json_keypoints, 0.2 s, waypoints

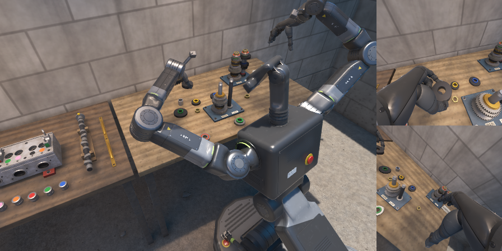R 369 -344 381, 0 0 -100, 100 0 0, 96, tips 15 -12 123, 21 106 124, 4 106 125, -13 107 122, -28 104 102. L 576 65 230, -3 -50 -87, -100 6 0, 34, tips 14 -14 124, 15 -80 125, 6 -45 62, -10 -43 56, -22 -42 51. Base. Camera -253 606 842, 62 -40 -67, -58 -81 -5
{"right": {"points": [369.3, -344.7, 500.8, 311.0, -344.3, 380.9, 427.0, -344.6, 380.6], "thumb": [15.0, -12.0, 123.1], "index": [21.1, 105.6, 124.2], "middle": [4.0, 106.3, 125.3], "ring": [-12.5, 106.7, 121.6], "little": [-28.1, 104.3, 102.2]}, "left": {"points": [579.7, 124.5, 334.1, 549.2, 66.7, 229.9, 602.7, 63.4, 229.9], "thumb": [14.3, -13.7, 124.4], "index": [14.5, -79.7, 125.3], "middle": [6.1, -44.8, 62.3], "ring": [-10.1, -43.2, 55.6], "little": [-22.1, -42.0, 50.8]}, "base": [0.0, 0.0, 0.000]}

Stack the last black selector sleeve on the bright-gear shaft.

{"right": {"points": [369.7, -343.9, 501.3, 311.5, -343.6, 381.3, 427.5, -343.8, 381.2], "thumb": [14.9, -12.0, 123.1]}, "left": {"points": [541.4, 27.6, 342.7, 518.0, -30.8, 238.7, 556.0, -33.6, 238.7], "thumb": [16.1, -37.7, 119.5], "index": [17.2, -56.4, 120.7], "middle": [6.1, -44.3, 62.5], "ring": [-10.4, -42.6, 55.8], "little": [-21.7, -42.0, 50.7]}, "base": [-0.2, 0.0, 0.000]}
